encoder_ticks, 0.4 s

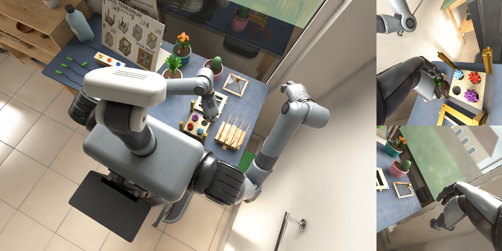R joints 8 25 17 127 43 -86 -26, 543 -341 1174, 33 -8 -94, 80 54 24, 51, tips 17 13 123, 27 80 124, 6 80 124, -13 40 66. L joints 33 23 -52 111 69 -87 -58, 383 -66 999, 10 1 -99, 64 76 7, 25, tips 16 -23 124, 25 -65 125, 6 -64 125, -14 -43 56. Torso joints 817. Base. Camera -15 -147 1924, 31 14 -94, 47 -88 3
2137,2330,2238,3498,2538,1072,1747,51,17,13,123,27,80,124,6,80,124,-13,40,66,2426,2307,1460,3314,2828,1056,1390,25,16,-23,124,25,-65,125,6,-64,125,-14,-43,56,817,0,0,2048

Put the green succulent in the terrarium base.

2136,2330,2238,3498,2538,1071,1748,51,17,13,123,26,80,124,6,80,124,-13,40,66,2394,2293,1407,3217,2788,1139,1309,11,19,-40,120,24,-56,122,6,-57,122,-13,-43,56,817,0,0,2048
